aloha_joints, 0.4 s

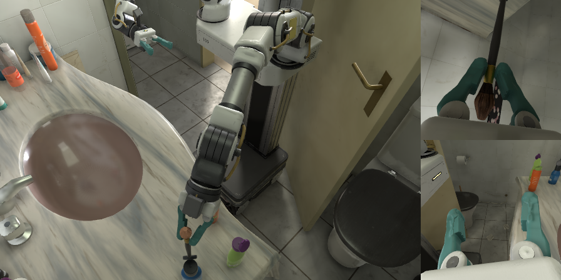R joints 73 54 52 122 -146 -72 -153, 353 -129 247, -8 99 -7, 97 10 24, 72. L joints 14 58 -17 49 21 33 -10, 699 431 263, 62 25 -74, -37 93 0, 10. Torso joints 722. Camera 821 622 859, -42 -45 -79, -73 68 1
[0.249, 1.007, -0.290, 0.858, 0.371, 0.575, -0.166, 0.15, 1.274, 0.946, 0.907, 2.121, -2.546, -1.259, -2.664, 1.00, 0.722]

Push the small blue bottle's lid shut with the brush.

[0.278, 1.082, -0.288, 0.745, 0.373, 0.611, -0.161, 0.00, 1.274, 0.946, 0.907, 2.121, -2.546, -1.259, -2.664, 1.00, 0.722]
